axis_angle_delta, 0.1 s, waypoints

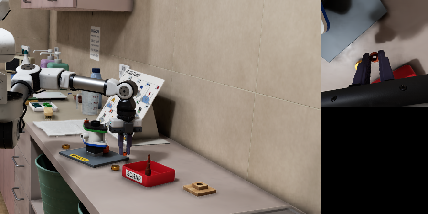R 695 78 968, 1 0 -100, 98 -19 1, 16. Base. Camera -60 -1390 1434, 51 84 -18, 86 -51 6

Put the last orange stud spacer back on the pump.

position: -1.1 1.9 8.1; rotation: -0.02 -0.02 -1.00 6.8; gripper: 0.0
base: 0.0 0.0 0.0
